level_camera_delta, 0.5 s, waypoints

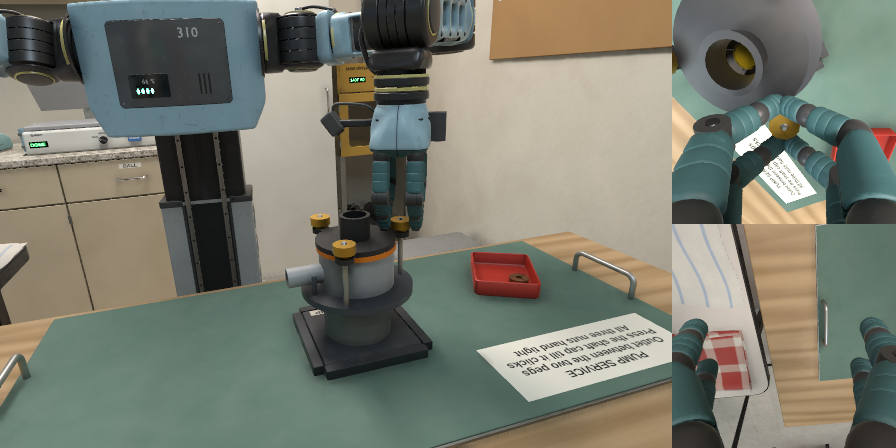R -459 79 423, 0 100 0, 99 0 17, 112, tips 19 -66 131, 19 66 131, -19 66 131, -19 -66 131. L 70 166 492, 0 100 0, 24 0 97, 0, tips 19 3 127, 19 -6 131, -19 -5 130, -19 7 130. Base. Camera 322, -1 33 94, 100 4 0

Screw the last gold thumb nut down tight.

R500500500 L500500500500500500513t500511503i500492500m500491501r500507501 B500500500
